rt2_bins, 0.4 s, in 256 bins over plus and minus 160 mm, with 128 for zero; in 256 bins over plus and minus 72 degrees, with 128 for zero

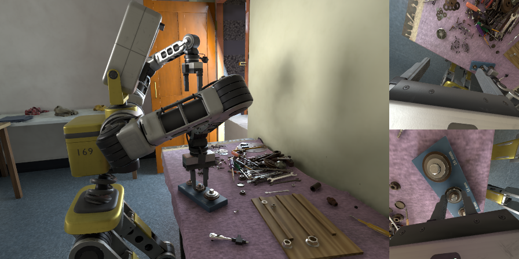R 292 -26 49, 0 0 -100, -99 -14 0, 35. L 340 271 373, 0 0 -100, 31 -95 0, 110. Base. Camera 119 -818 472, 19 95 -25, 98 -21 -4

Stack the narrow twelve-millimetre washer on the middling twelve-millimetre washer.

0 128 128 132 128 128 128 163 128 128 128 128 128 128 0 128 128 128
